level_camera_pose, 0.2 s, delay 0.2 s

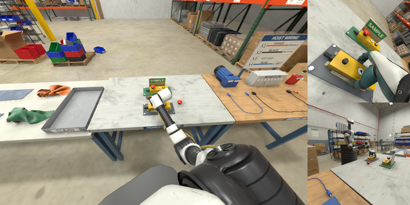R 45 602 564, 0 100 0, -7 0 100, 64, tips 16 5 124, 24 85 126, 7 85 126, -10 42 56, -22 41 51. Base. Head -30 45. Camera 648, 0 71 70, 100 0 0
R511651391500600500493500600064t500500500i500500500m500500500r500500500l500500500 B500500500 E500500

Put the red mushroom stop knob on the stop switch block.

R511644391500600500493500600070t499498500i499504500m499504500r500498506l500499506 E501500
